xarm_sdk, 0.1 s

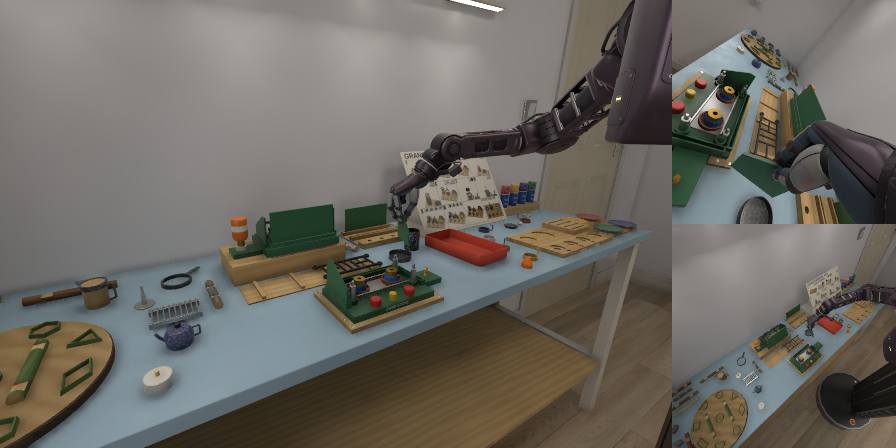R 472 -179 131, 4 3 -100, 78 62 5, 0, tips 13 34 104, 20 43 106, 5 44 105, -8 35 47, -18 35 43. Base. Camera 182 565 355, 52 -80 -29, -84 -55 -1
arm.set_servo_cartesian([471.5, -178.6, 131.4, 177.0, 0.1, 128.2])
arm.set_gripper_position(0)
arm.move_thumb(12.8, 33.5, 103.8)
arm.move_index(20.5, 42.8, 105.8)
arm.move_middle(5.2, 43.7, 104.8)
arm.move_ring(-8.0, 35.2, 46.9)
arm.move_little(-18.4, 35.3, 42.7)
base.move(0.0, 0.0, 0.0)

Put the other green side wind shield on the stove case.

arm.set_servo_cartesian([441.0, -125.2, 131.5, 176.3, 0.0, 143.2])
arm.move_thumb(20.6, 75.5, 71.9)
arm.move_index(11.7, 17.5, 90.8)
arm.move_middle(3.4, 23.2, 90.3)
arm.move_ring(-8.1, 35.3, 46.7)
arm.move_little(-18.2, 35.3, 42.6)
base.move(0.1, 0.2, 0.0)
